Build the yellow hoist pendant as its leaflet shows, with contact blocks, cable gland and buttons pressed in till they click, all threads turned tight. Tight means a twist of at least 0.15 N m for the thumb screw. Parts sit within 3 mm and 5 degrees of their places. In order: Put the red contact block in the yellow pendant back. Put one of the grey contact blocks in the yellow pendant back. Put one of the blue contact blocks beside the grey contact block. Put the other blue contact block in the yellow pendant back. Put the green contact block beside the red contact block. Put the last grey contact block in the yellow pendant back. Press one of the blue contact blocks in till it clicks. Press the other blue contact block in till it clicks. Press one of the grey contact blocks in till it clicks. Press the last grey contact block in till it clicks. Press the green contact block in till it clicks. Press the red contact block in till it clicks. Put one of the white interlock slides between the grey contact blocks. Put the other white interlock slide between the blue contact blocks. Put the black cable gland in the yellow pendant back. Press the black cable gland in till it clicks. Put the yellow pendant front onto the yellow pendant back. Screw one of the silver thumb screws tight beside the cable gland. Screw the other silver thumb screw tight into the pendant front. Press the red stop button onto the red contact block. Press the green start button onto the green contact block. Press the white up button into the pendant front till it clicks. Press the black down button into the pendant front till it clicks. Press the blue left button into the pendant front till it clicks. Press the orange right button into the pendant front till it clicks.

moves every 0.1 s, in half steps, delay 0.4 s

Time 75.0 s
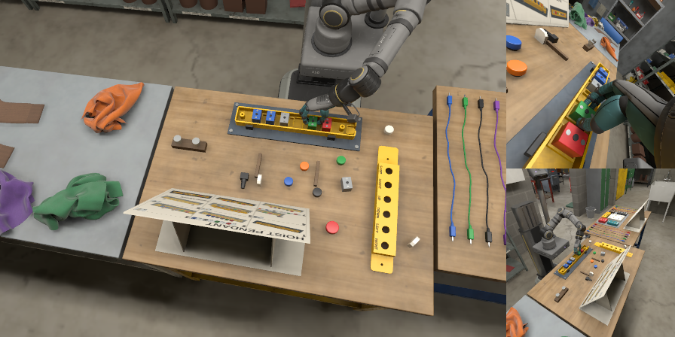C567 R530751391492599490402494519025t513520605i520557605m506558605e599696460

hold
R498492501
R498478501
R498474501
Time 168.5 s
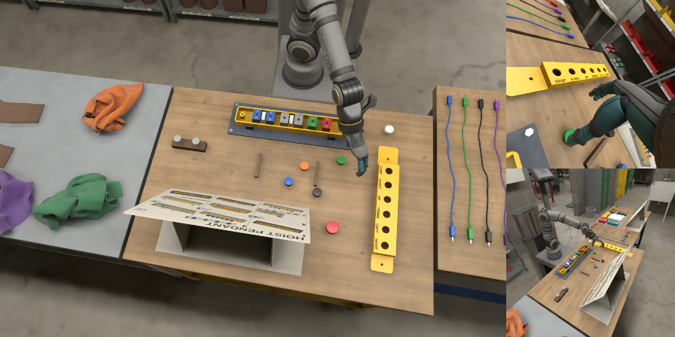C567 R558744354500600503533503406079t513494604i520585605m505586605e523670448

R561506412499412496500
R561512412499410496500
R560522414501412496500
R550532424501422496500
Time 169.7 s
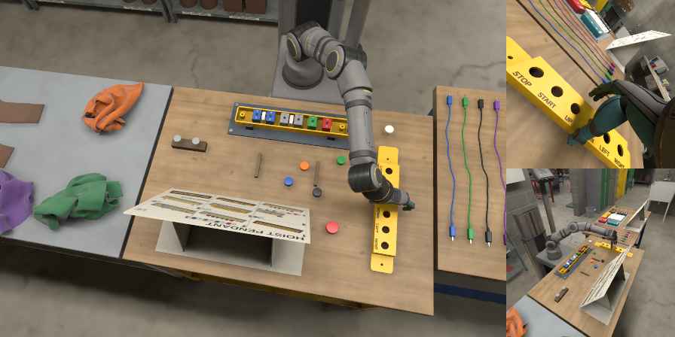C567 R579752324500600501598500482077t513495604i520584605m505584605e548700403

hold
R498496501
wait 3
R497512499t500501500i500498500m500499500
R496524499t500505500i500494500m500495500
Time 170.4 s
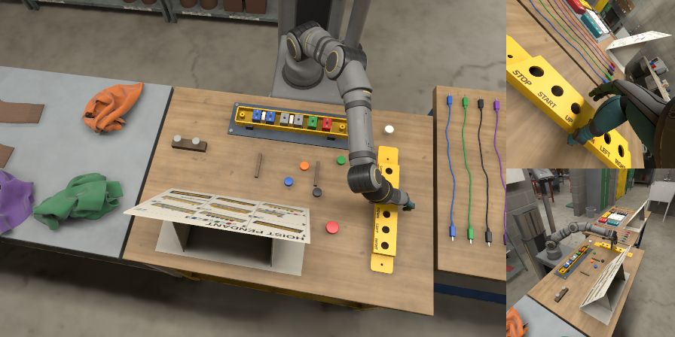C567 R579752324500600500598500482077t513495604i520584605m505584605e548700403

R496532499
R496528499t500505500i500495500m500495500
R497520499t500505500i500495500m500495500
Rt500505500i500494500m500495500
R498502501t500505500i500494500m500495500
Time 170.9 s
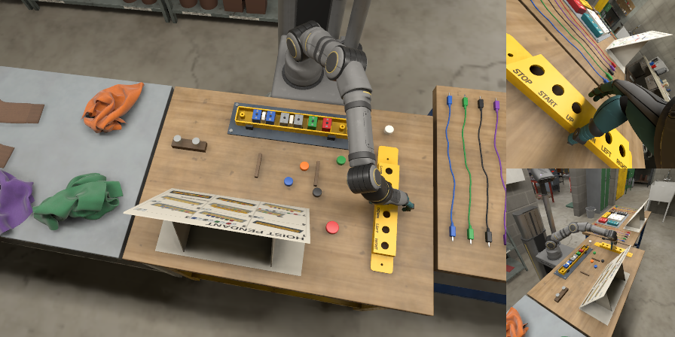C567 R579753323500600501598500483074t513496605i520581605m505583605e548701403

Rt500505500i500499500m500495500
Rt500505500m500495500
Rt500499500m500495500
Rt500508500i500495500m500497500
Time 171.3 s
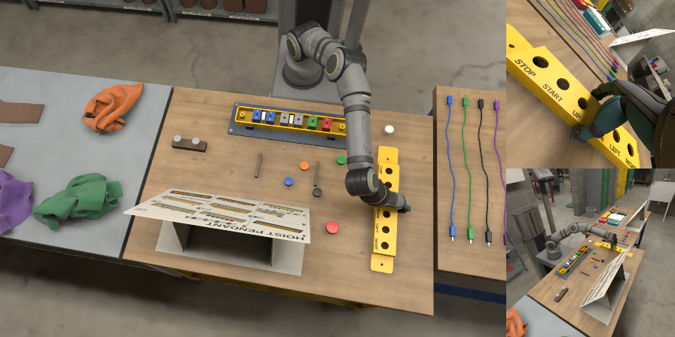C567 R579757323500600501598500482061t513502605i520575605m505577605e548702402

Rt501525497i499486499m500489498
Rt503541490i499479498m500482496
Rt504544487i499478497m500479494
Rt504544486i498476496m499478494
Rm499477494
hold
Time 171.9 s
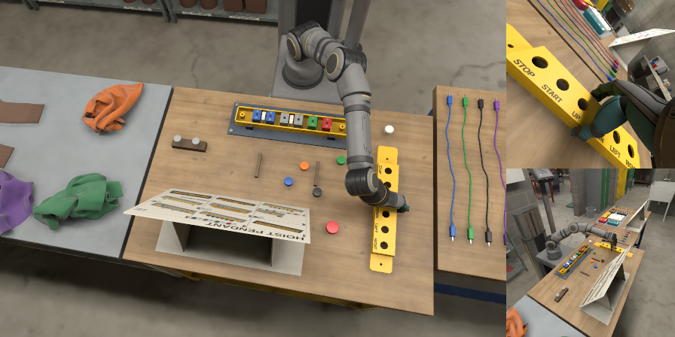C567 R579757323500600500598500482053t513506605i520572605m505572605e548701402

hold
R498484501
R498470501
R498450501
R498442501
R498454501
hold
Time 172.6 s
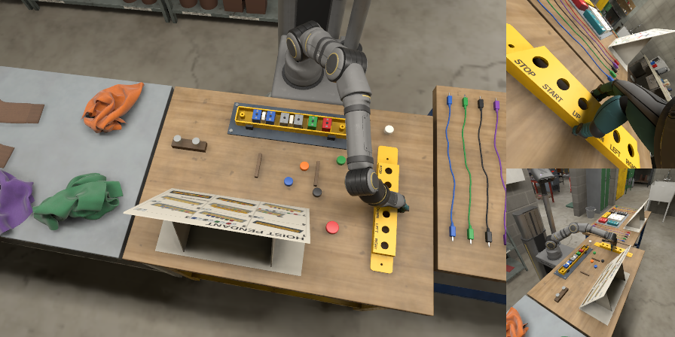C567 R579757323500600501598500483051t513508605i520572605m505572605e548701402

hold
hold
hold
B499500500
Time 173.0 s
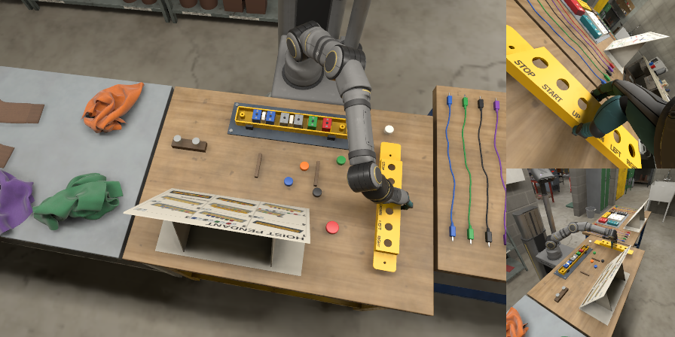C567 R579749323500600500598500483051t513508605i520572605m505572605e547700403

B490500500
B475501500
B463502500
R500494506498500501500 B460502500
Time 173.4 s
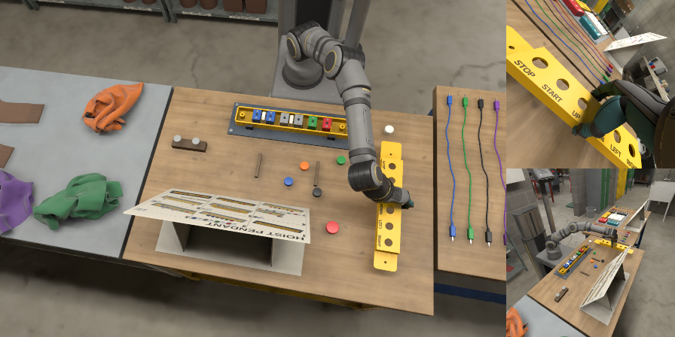C567 R579748323500600500598500482051t513508605i520572605m505572605e547700403

B467501500
B482501500
hold
hold
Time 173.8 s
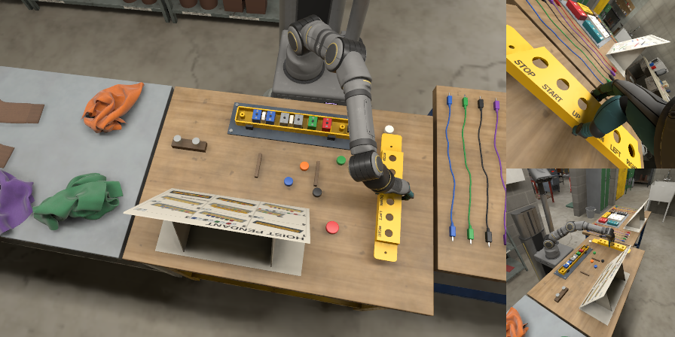C567 R580748332500600501598500483051t513508605i520572605m505572605e549700412

hold
hold
hold
hold
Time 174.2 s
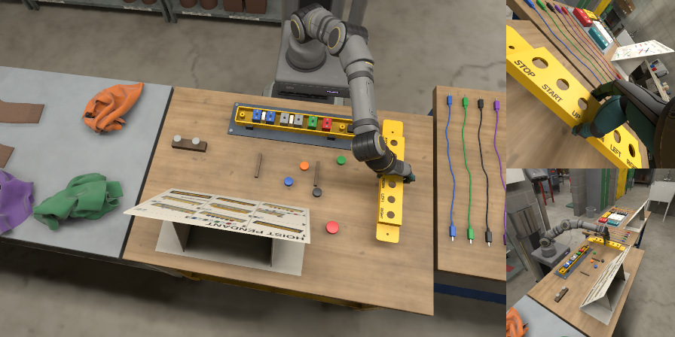C567 R582748341500600500598500482051t513508605i520572605m505572605e550700421

R489472506500506500500
R480448515500512500500
R456434532501528502500
R436440549501542504500
R419458561501552504500
